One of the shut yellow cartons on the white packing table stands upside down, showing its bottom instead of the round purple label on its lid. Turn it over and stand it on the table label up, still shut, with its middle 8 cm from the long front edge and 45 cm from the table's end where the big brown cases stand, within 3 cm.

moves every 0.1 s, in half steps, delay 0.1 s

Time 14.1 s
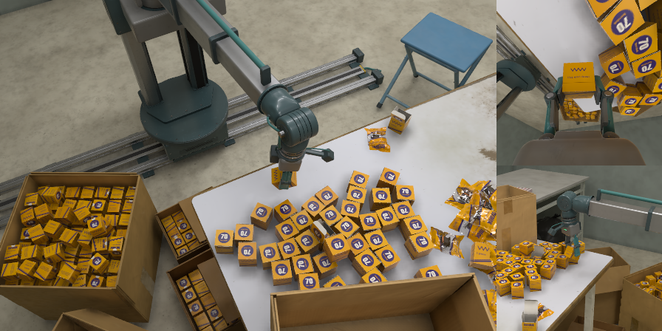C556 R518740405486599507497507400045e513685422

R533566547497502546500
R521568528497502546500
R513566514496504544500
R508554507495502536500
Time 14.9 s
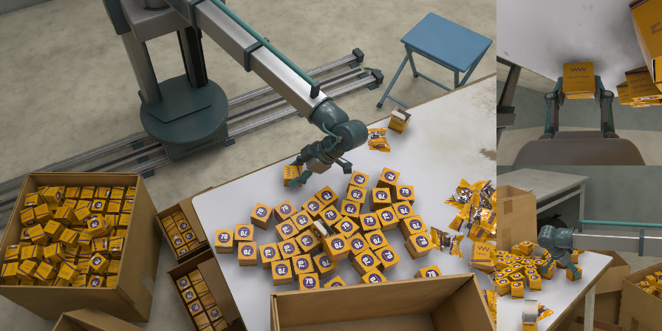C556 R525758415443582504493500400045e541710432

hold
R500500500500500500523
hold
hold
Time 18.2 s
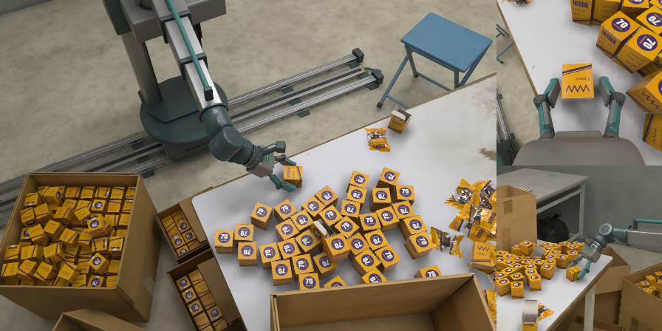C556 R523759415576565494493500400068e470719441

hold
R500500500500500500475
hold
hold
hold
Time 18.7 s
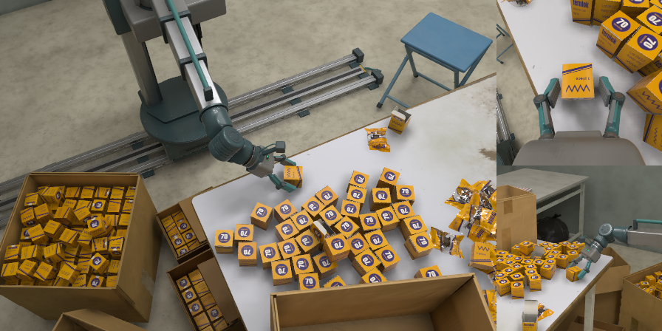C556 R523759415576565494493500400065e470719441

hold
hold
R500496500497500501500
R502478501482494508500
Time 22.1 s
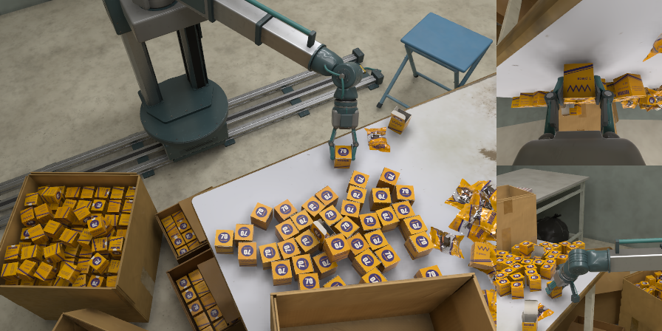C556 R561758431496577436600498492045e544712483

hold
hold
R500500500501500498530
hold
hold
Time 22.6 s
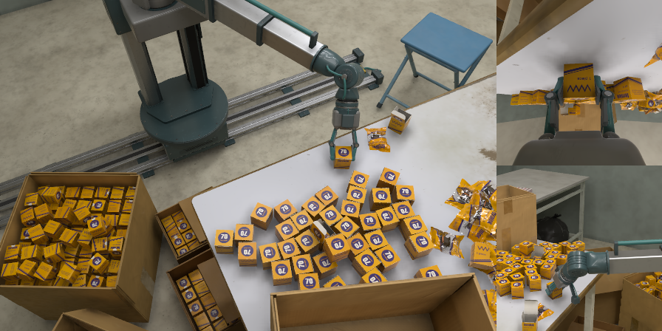C556 R561758431495577436600500492045e545712483

hold
hold
hold
R501498503
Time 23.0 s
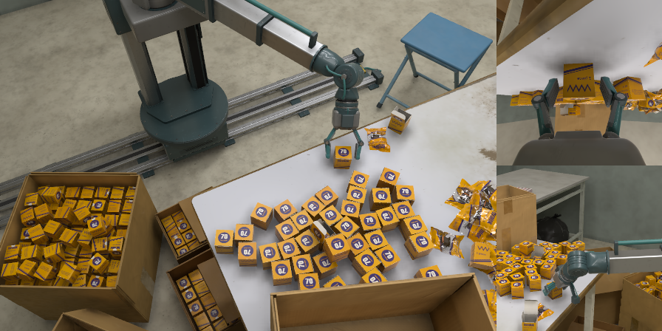C556 R561758431495577436600500492075e545712483

R502480517
R502458533
R503432548
R503416555
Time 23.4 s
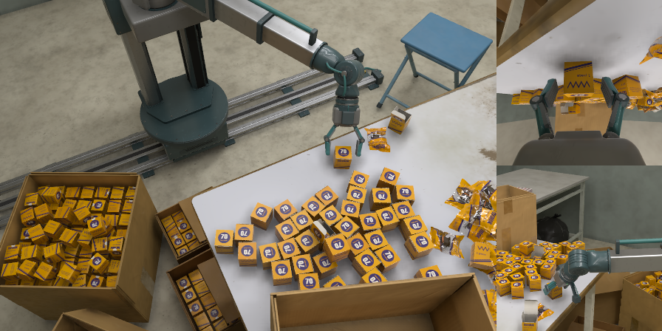C556 R561755434495577436600500492075e545710486

R504406553
R504402550
R504408541
R502420533
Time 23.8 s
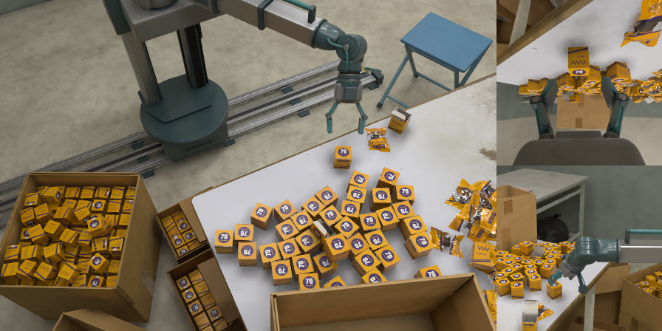C556 R562740443495577436600500492075e545696494

R502446522
hold
hold
hold
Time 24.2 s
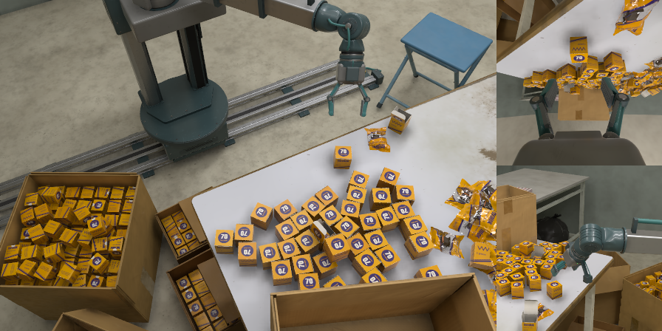C556 R562729447495577436600500492075e545687498

R500500500
hold
hold
hold
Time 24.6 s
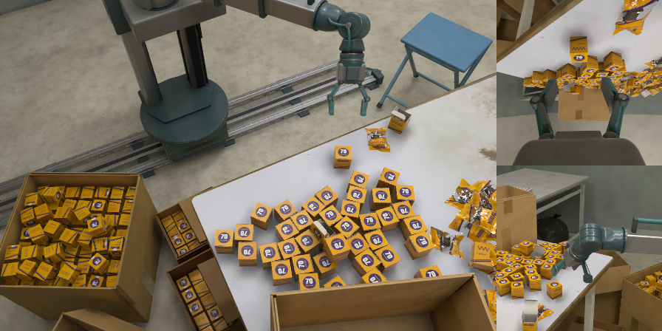C556 R562729447495577436600500492075e545687498

hold
hold
hold
hold
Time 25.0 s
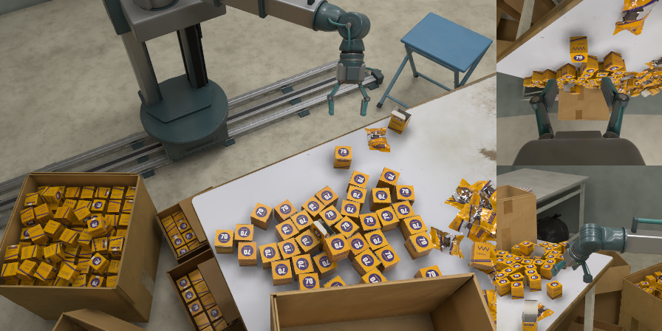C556 R562729447495577436600500492075e545687498

done
